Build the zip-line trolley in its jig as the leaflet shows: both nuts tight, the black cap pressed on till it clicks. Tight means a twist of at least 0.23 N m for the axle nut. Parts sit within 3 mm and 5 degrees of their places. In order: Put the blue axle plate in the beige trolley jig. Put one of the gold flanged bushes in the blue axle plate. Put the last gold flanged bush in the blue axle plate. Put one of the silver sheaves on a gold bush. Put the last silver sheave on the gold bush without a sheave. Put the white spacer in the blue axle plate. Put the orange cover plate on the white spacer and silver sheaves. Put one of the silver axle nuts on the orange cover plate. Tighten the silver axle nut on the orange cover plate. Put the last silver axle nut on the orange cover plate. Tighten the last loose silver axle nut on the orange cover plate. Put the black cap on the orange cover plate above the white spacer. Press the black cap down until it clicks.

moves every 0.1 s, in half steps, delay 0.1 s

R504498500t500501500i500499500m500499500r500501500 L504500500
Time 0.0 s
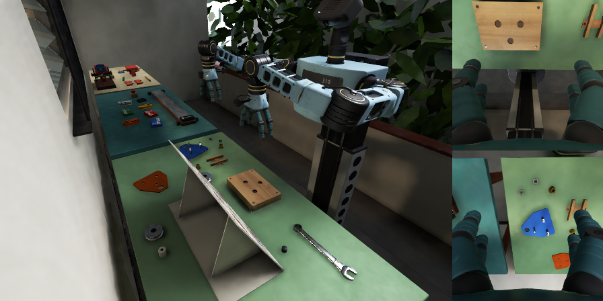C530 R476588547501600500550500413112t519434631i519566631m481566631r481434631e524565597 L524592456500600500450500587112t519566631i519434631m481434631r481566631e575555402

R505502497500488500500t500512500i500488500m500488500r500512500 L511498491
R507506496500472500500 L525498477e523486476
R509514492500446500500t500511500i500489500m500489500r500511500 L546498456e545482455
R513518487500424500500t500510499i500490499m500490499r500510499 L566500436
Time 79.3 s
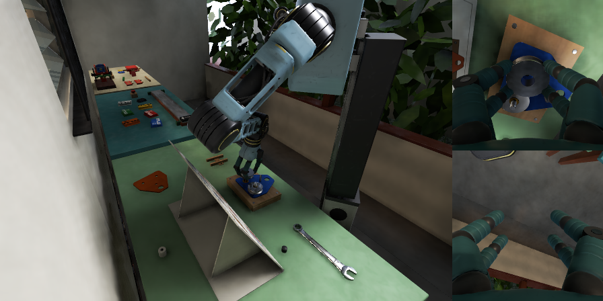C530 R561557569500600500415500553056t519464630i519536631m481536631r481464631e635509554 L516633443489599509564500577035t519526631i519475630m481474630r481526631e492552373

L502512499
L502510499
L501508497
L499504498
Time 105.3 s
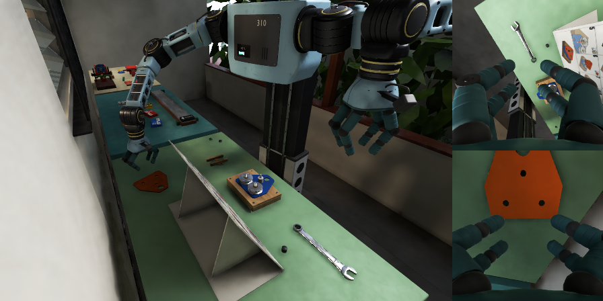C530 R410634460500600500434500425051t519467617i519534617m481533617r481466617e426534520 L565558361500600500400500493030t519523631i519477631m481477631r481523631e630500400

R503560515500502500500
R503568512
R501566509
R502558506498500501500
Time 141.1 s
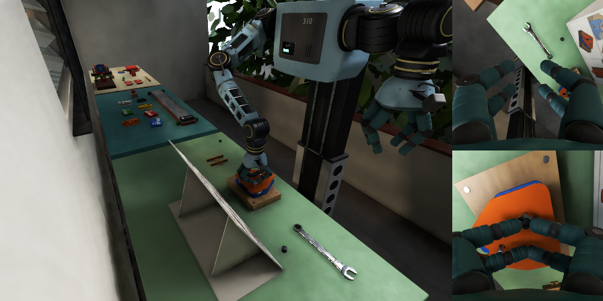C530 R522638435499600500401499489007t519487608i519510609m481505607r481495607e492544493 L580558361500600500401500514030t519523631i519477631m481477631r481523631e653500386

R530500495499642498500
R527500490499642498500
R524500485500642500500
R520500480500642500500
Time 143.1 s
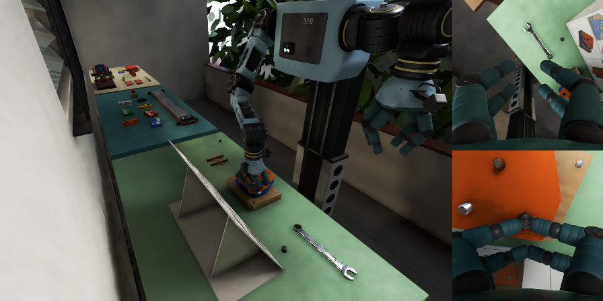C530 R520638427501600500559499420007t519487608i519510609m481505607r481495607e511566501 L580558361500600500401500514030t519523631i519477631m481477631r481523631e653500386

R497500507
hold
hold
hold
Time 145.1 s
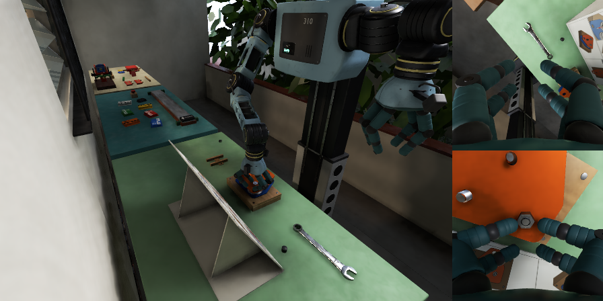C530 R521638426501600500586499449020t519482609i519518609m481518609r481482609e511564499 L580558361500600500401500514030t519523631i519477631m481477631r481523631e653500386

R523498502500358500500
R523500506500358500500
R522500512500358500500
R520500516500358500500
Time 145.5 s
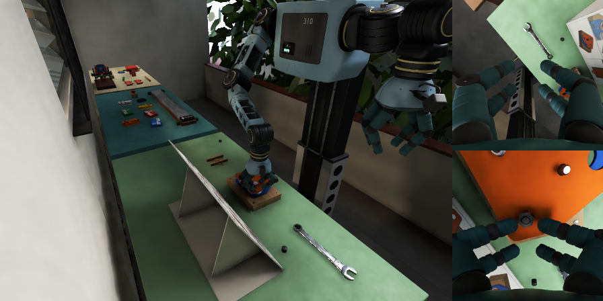C530 R525638425500600500596500529020t519482609i519518609m481518609r481482609e507561496 L580558361500600500401500514030t519523631i519477631m481477631r481523631e653500386

R516498521500356500500
R512498523500356500500
R509498525500358500500
R503500527500358500500
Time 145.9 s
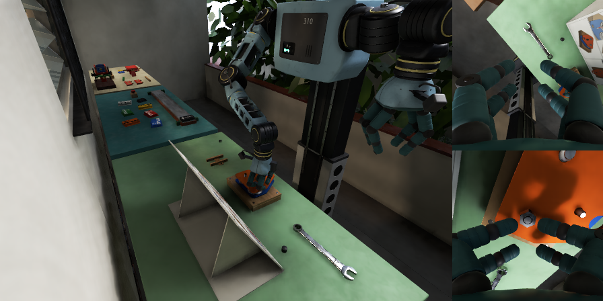C530 R528638428500600500542500591020t519482609i519518609m481518609r481482609e503557495 L580558361500600500401500514030t519523631i519477631m481477631r481523631e653500386

R498500527500358500500
R493498526503358501500
R489498524501358502500
R484498520500358500500
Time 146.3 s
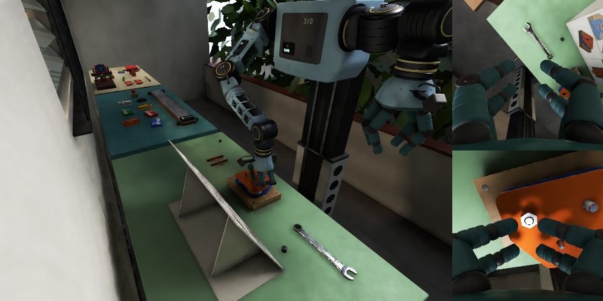C530 R528638432499600500461500592020t519482609i519518609m481518609r481482609e498552495 L580558361500600500401500514030t519523631i519477631m481477631r481523631e653500386

R482498516500356500500
R480498513502356499500
R479500509502358499500
R478500502500358500500
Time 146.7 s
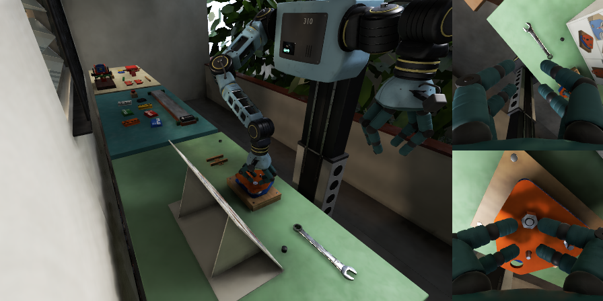C530 R525638434499600500405499532020t519482609i519518609m481518609r481482609e494546494 L580558361500600500401500514030t519523631i519477631m481477631r481523631e653500386

R477500498500358500500
R478498492500356500500
R481498489501358502500
R483498485500358500500
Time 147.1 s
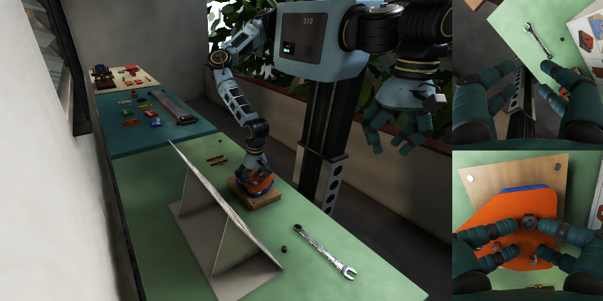C530 R521638434500600500413500451020t519482609i519518609m481518609r481482609e492542492 L580558361500600500401500514030t519523631i519477631m481477631r481523631e653500386

R489500483500358500500
R493500481500356500500
R497500481498364501500
R500498486498404501500
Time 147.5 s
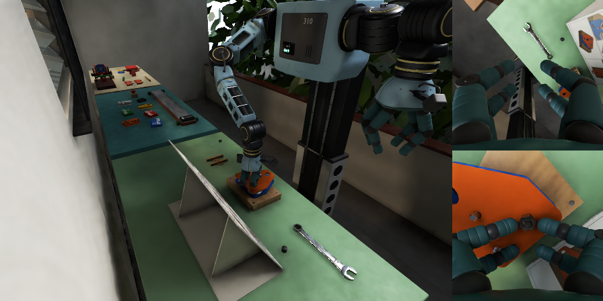C530 R519638431500600500478500402020t519482609i519518609m481518609r481482609e493539488 L580558361500600500401500514030t519523631i519477631m481477631r481523631e653500386

R500498493500448500500
hold
hold
hold
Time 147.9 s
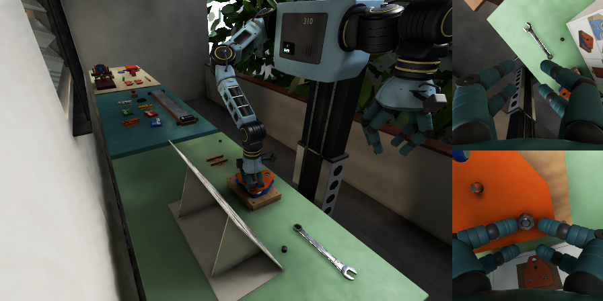C530 R519638429501600500521500402020t519482609i519518609m481518609r481482609e495538486 L580558361500600500401500514030t519523631i519477631m481477631r481523631e653500386

hold
Rt500505500i500495500m500495500r500505500
hold
Rt500505500i500495500r500505500
Rt500500499i500495500m500495500r500505500
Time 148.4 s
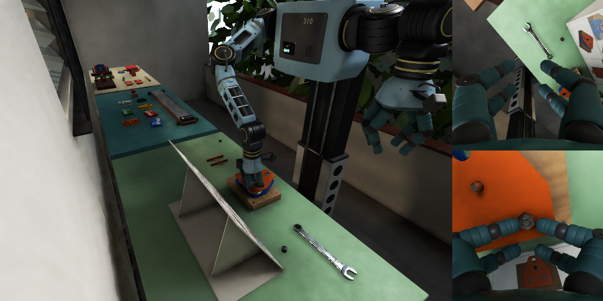C530 R519638429501600500521500402014t519486609i519515609m481515609r481485609e495538486 L580558361500600500401500514030t519523631i519477631m481477631r481523631e653500386

Ri500495500m500495500r500505500
R501500502t500499500i500495500r500505500
Ri500501500m500495500r500505500
Ri500501500m500495500r500505500
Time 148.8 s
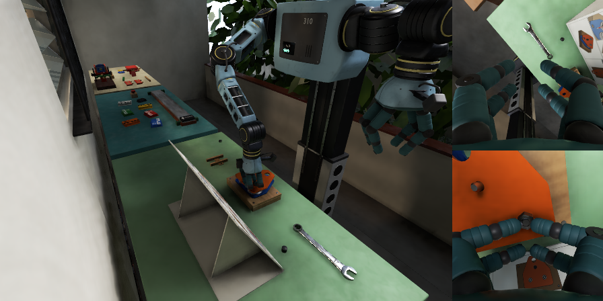C530 R519638428501600500521500402009t519486609i519510609m481510609r481491609e495538486 L580558361500600500401500514030t519523631i519477631m481477631r481523631e653500386

Rr500504500
Rt500503498i500494497m500497497r500504497
Rm500497497
hold
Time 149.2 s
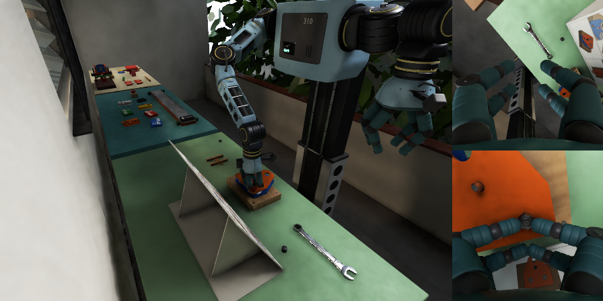C530 R519638429501600500521500402009t519486609i519511609m481507609r481494610e495538486 L580558361500600500401500514030t519523631i519477631m481477631r481523631e653500386

R500500504498512501500t500503498i500494497m500497497r500504497
R499500510498534501500t500504498i500493496m500496497r500504497
R501500516500566500500r500505496
R502500522500600500500t500505497i500492495m500495496
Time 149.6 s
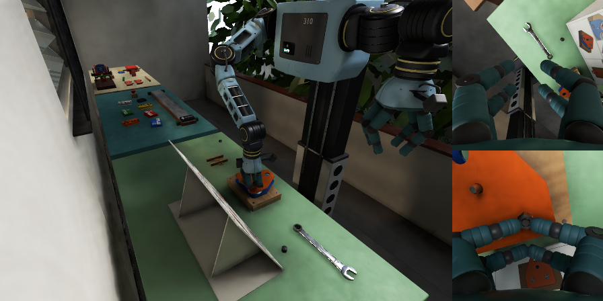C530 R519638429500600499514499401008t519486609i519510609m481506608r481494608e494538486 L580558361500600500401500514030t519523631i519477631m481477631r481523631e653500386

R506500525500624500500
R512500526500638500500t500506497i500491494m500494496r500506495e492520524
R517500522500642500500
R520500520500644500500t500506496i500489493m500493495r500507494
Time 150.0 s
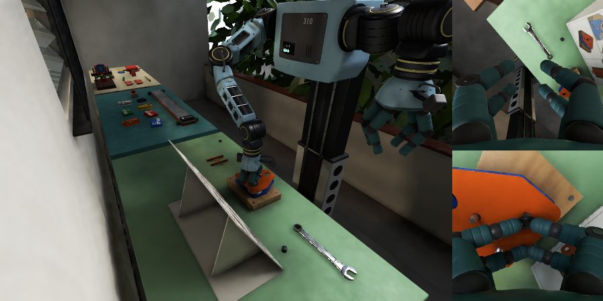C530 R519638432500600500452500413008t519486609i519511609m481506608r481495608e493539489 L580558361500600500401500514030t519523631i519477631m481477631r481523631e653500386

R524502515500644500500
R526502512499644498500t500507495i500488491m500492494r500508493
R528502506499642498500
R529502500500642500500i500487490m500491493r500509493
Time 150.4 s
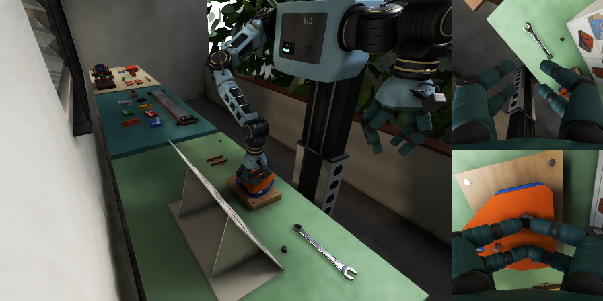C530 R522638434499600500402499478008t519487609i519511609m481506607r481495608e492543493 L580558361500600500401500514030t519523631i519477631m481477631r481523631e653500386

R528500496500642500500
R527500490500644500500t500508494i500486489r500510492
R524500485499644498500
R520500480499644498500
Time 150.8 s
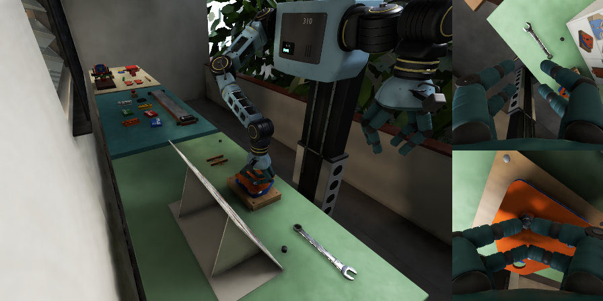C530 R526638434499600500418499558007t519488608i519510609m481506607r481495607e495549495 L580558361500600500401500514030t519523631i519477631m481477631r481523631e653500386

R516500478499644498500
R510500475500642500500
R505500475500642500500
R500500474498642501500
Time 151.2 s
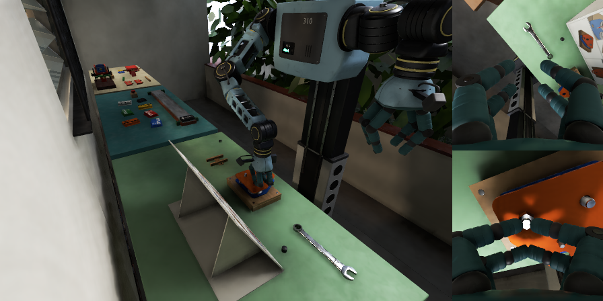C530 R528638431500600501489499599007t519488608i519510609m481506607r481495607e500554495 L580557361500600500401500514030t519523631i519477631m481477631r481523631e653500386

R494500475497644499500
R490500478497644499500
R485500481497644499500
R481500486500644500500
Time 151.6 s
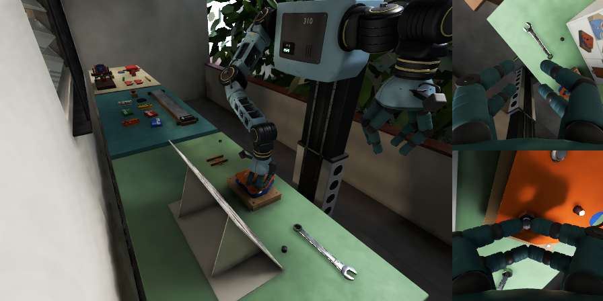C530 R527638427500600501567499575007t519488608i519510609m481506607r481495607e505558495 L580558361500600500401500514030t519523631i519477631m481477631r481523631e652500386

R479500490500644500500
R478500495500642500500
R477500501498642501500
R477500505498644501500
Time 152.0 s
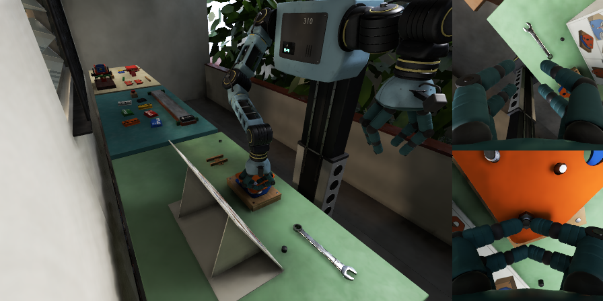C530 R524638425501600501600499500007t519487608i519510609m481506607r481495607e508561497 L580558361500600500401500514030t519523631i519477631m481477631r481523631e652500386

R479500511498644501500
R482500516498644501500e526530529
R486500516500618500500
R493500512500574500500
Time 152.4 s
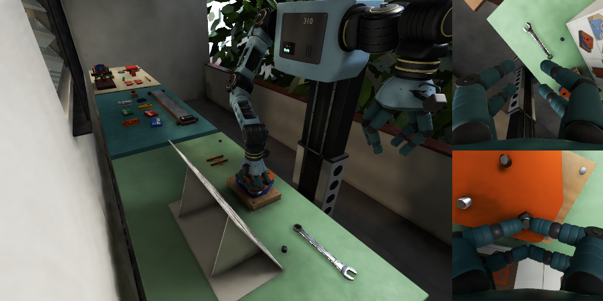C530 R520638427501600500567499426007t519487608i519510609m481506607r481495607e511565501 L580558361500600500401500514030t519523631i519477631m481477631r481523631e652500386

hold
hold
hold
hold
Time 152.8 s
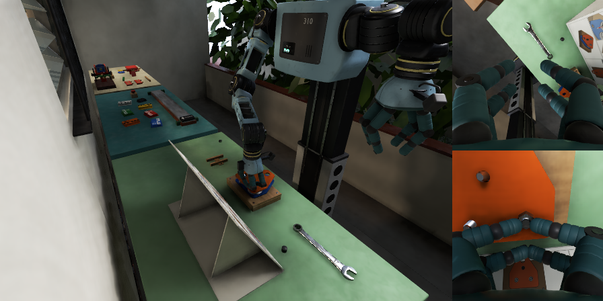C530 R519638428501600500540500408007t519487608i519510609m481506607r481495607e513567503 L580558361500600500401500514030t519523631i519477631m481477631r481523631e653500386

Rt500506496i500490492m500493494r500508494
Rt500502499i500496498m500497498r500503498
Rt500499500i500501500m500501500r500499500
Rt500497500i500504500m500503500r500497500
Rt500494500i500506500m500505500r500495500
Ri500508500m500510500r500490500
Rt500498501m500509501r500490501
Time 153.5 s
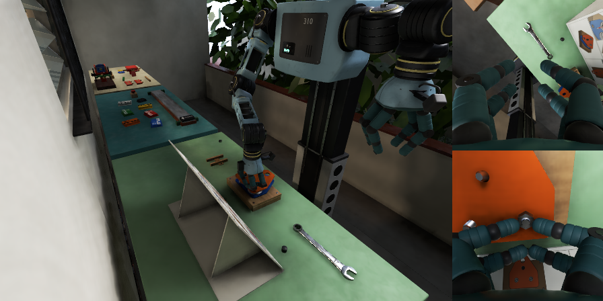C530 R519639428501600500540500408015t519483608i519514609m481509608r481491608e513567503 L580558361500600500401500514030t519523631i519477631m481477631r481523631e653500386

Ri500503500
R501498502500498500500
R503498501500478500500
R505498497500454500500
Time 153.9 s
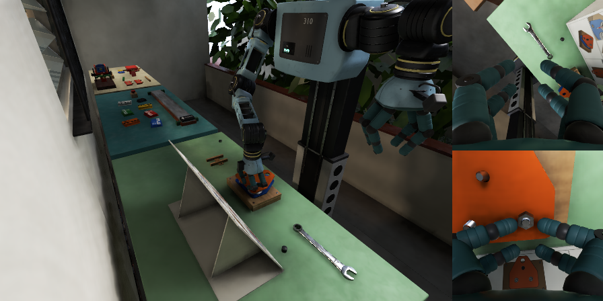C530 R519639428501600500541500409020t519482609i519518609m481517608r481483609e513567503 L580558361500600500401500514030t519523631i519477631m481477631r481523631e653500386

R509498492498416501500
R514498489500388500500
R519498488500368500500
R521498491500362500500
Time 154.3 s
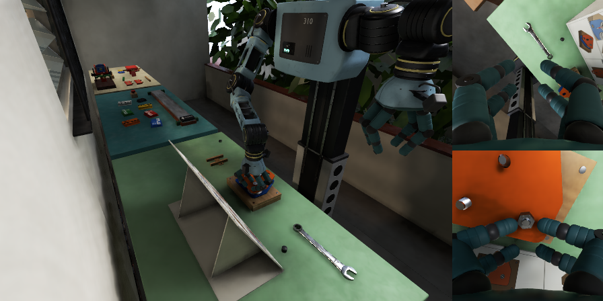C530 R521639426500600500580500439020t519482609i519518609m481517609r481482609e511565500 L580558361500600500401500514030t519523631i519477631m481477631r481523631e653500386

R522498498500360500500
R524498504500358500500
R523498506500358500500
R522500512500358500500
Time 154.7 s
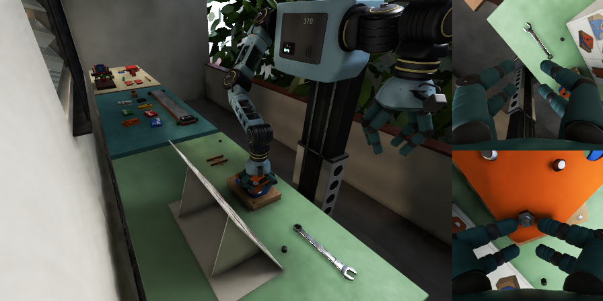C530 R525638425500600500598500518020t519482609i519518609m481517609r481482609e508561497 L580558361500600500401500514030t519523631i519477631m481477631r481523631e653500386

R520500516500360500500
R517500520500360500500
R512498523500358500500
R509498525500358500500
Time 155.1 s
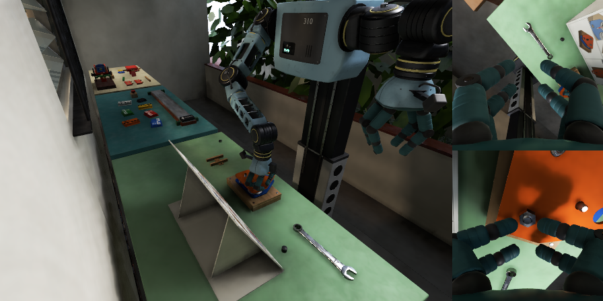C530 R528639427500600500553500585020t519482609i519518609m481517609r481482609e504558495 L580558361500600500401500514030t519523631i519477631m481477631r481523631e653500386

R503498527503358501500
R500500526503358501500
R495500525500358500500
R489500524500360500500
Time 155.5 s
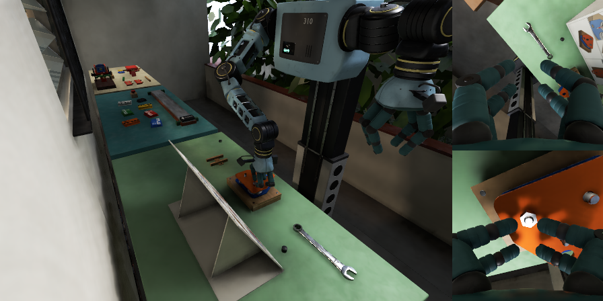C530 R528638431499600500473499596020t519482609i519518609m481517609r481482609e500553495 L580558361500600500401500514030t519523631i519477631m481477631r481523631e653500386

R485498521500360500500
R483498518500358500500
R480498513502358499500
R478498510502358499500
